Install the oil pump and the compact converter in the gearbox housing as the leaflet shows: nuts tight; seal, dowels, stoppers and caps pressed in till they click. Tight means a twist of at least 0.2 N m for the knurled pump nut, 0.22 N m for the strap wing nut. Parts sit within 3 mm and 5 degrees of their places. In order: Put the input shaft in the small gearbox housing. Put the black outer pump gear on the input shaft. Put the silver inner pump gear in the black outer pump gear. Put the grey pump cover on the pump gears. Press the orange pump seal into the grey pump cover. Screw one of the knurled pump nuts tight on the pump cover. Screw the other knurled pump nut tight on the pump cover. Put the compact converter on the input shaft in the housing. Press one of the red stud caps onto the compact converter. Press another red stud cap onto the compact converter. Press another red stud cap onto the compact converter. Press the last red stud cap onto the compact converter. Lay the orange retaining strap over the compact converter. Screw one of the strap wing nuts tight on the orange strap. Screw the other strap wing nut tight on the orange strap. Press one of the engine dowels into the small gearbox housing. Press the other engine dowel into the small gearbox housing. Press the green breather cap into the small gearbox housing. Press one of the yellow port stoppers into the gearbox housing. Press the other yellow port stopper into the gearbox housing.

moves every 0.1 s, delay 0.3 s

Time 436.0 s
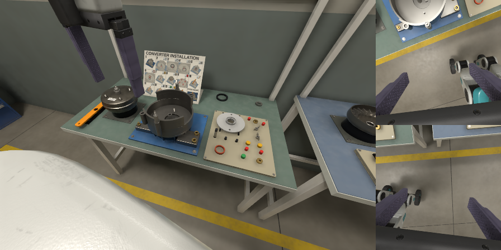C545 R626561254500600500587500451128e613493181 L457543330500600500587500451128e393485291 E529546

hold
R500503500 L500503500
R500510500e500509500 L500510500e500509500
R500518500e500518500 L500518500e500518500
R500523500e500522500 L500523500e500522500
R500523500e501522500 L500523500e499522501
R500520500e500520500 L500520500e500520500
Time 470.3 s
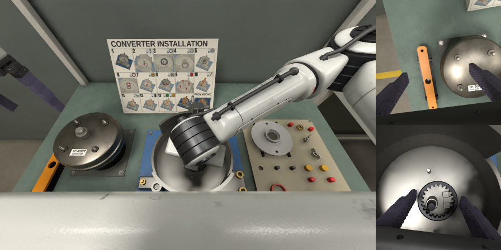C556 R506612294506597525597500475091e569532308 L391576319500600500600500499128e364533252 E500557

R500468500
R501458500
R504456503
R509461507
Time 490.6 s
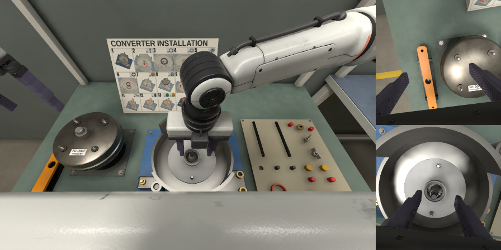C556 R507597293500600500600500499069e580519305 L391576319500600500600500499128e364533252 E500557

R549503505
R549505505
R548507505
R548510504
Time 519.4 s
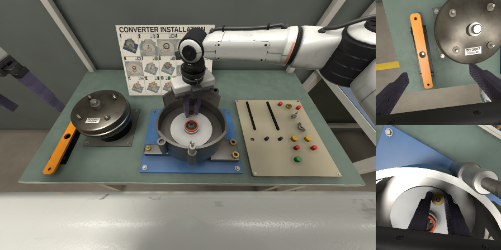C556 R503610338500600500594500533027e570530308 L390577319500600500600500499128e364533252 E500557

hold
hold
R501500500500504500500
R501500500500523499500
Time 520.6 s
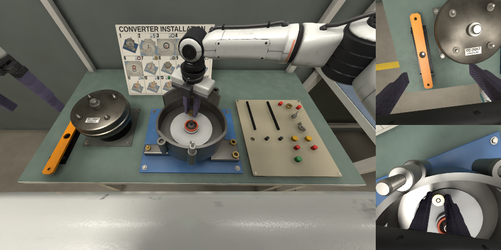C556 R503610339500600500585500447025e570529308 L391576319500600500600500499128e364533252 E500557

hold
hold
R499500499
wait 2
R499500499500508500500
R499500499500514500500e499496500
R499500499500510500500
hold
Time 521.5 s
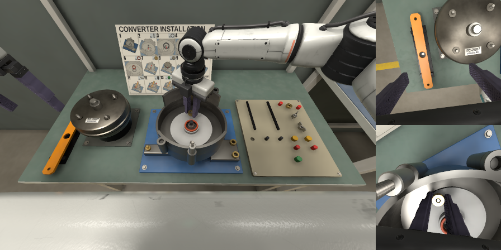C556 R503610339500600500580500440025e570529308 L390576319500600500600500499128e364533252 E500557

hold
hold
R500500500500501500512
hold
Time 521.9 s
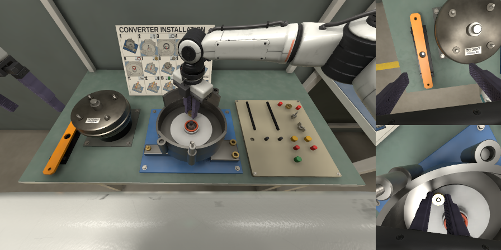C556 R503610338500600500571500430024e570528308 L390577319500600500600500499128e364533252 E500557

hold
hold
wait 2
R500493500
R500480500
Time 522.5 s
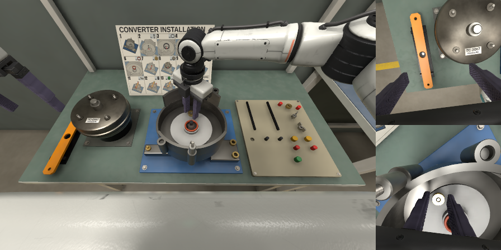C556 R503610338500600500571500430036e570528308 L390577319500600500600500499128e364533252 E500557

R503466501500499500500
R509456502500497500500
R519454504500493500506
R532461506499489500500e524480492
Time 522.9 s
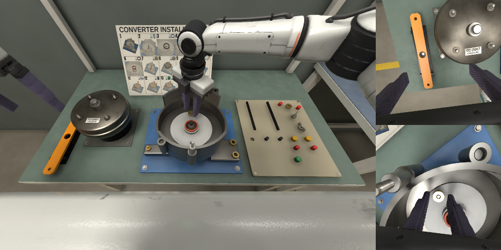C556 R503604338500600500571500430036e570526308 L390577319500600500600500499128e364533252 E500557

R543473508499486500500
R549485509500483500500
R552495509500482500500
R553502510500482499500
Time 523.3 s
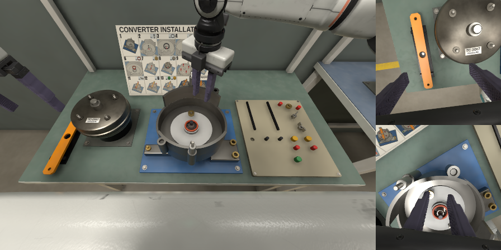C556 R514586341500600500580500440036e578517305 L391577319500600500600500499128e364533252 E500557

R553507510499482499500e531506485
R552511510499482499500e527504485
R552513510500482499500
R552513510500482500500
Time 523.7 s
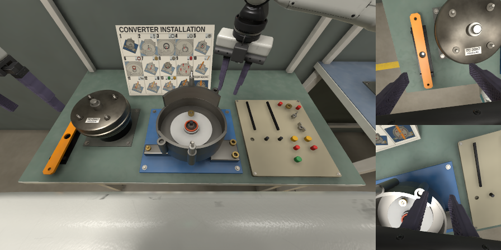C556 R537584345499600500593501464042e595518299 L390577319500600500600500499128e364533252 E500557

R552514510500482500500
R551515510501482499500
R551516510500482499500
R551516510500483499500e512505489
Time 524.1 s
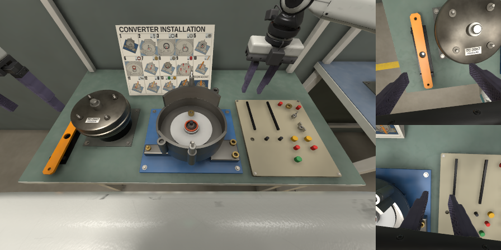C556 R560590349499600499600501491042e607521292 L390576319500600500600500499128e364533252 E500557

R550517510501483500500
R550517510501482500500
R550519510500482499500
R549521509500483499500
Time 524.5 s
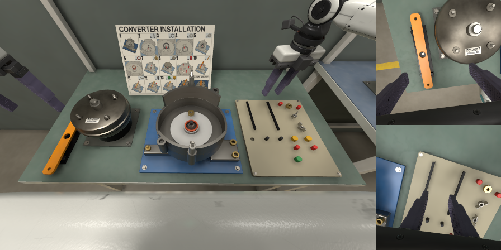C556 R583597353499600499598501518042e614525286 L390576319500600500600500499128e364533252 E500557

R547524509501484499500
R545527509501484499500e496510504
R536527508501487499500
R523525506501492499500
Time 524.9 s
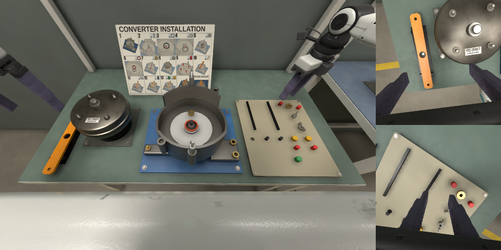C556 R605606357499600499590501543042e616530284 L391576319500600500600500499128e364533252 E500557

R511519503500496499500
R503509501
hold
hold
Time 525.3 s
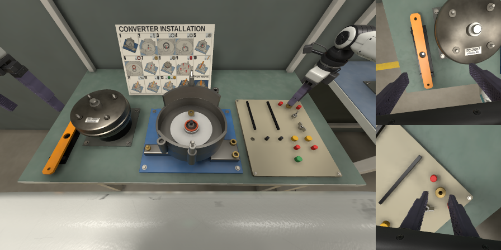C556 R619617360500600499582501557042e614535286 L390576319500600500600500499128e364533252 E500557

hold
R499509502
R499518504
R499519503
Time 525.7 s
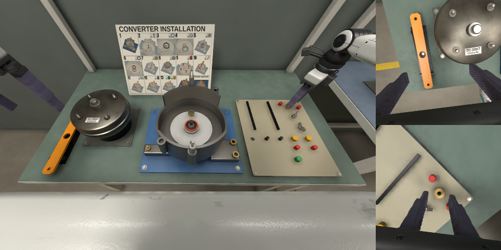C556 R620618360500600499582500558042e613536287 L390576319500600500600500499128e364533252 E500557

R500513501
R500506500501500500500
R500501500
hold
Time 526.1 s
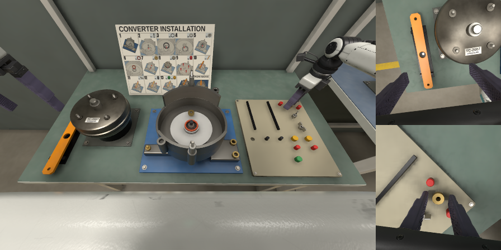C556 R619625361500600499582500558042e610539289 L391576319500600500600500499128e364533252 E500557

R500500500500500500473
R500500500
hold
hold
hold
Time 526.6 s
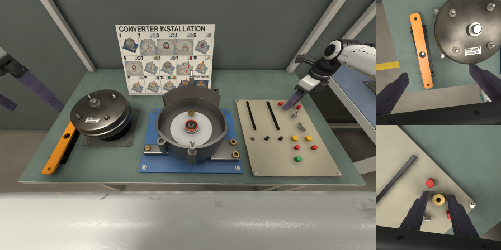C556 R619626361500600500582500558042e611540289 L391576319500600500600500499128e364533252 E500557

hold
R500498500
R500487500
R499475500
R496466498
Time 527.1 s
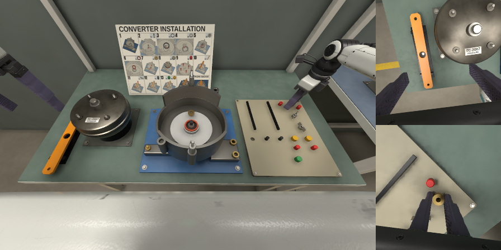C556 R619626361500600500582500558024e611540289 L390576319500600500600500499128e364533252 E500557

R492463495500499500500e510480493
R480467491e512480489 Le500499500
R469474485499498500500
R461481481499498500500
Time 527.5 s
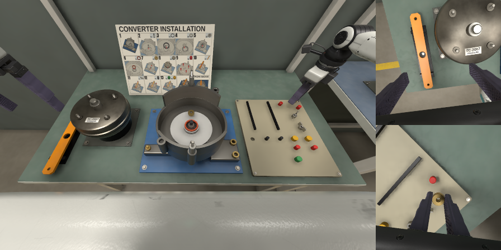C556 R618614360500600500582500558024e613536287 L391576319500600500600500499128e364533252 E500557

R456485479499498501500
R454490478499498501500
R454492479499498501500e503494495
R453493478499497501500e501494498
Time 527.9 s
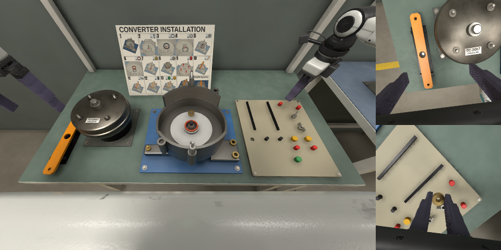C556 R603604354501600501580499560024e619529281 L391577319500600500600500499128e364533252 E500557

R453494478499497501500e498496502
R453495478499498501500e495497506
R453496478499498501500e494497507
R453496478499497500500
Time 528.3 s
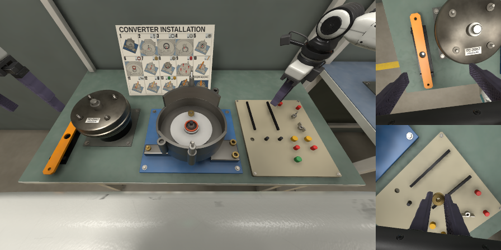C556 R583600344501600501577499563024e620527279 L391577319500600500600500499128e364534252 E500557

R453496478499497500500
R453496478500498501500
R453497478500498501500
R453498478499497501500e478494519
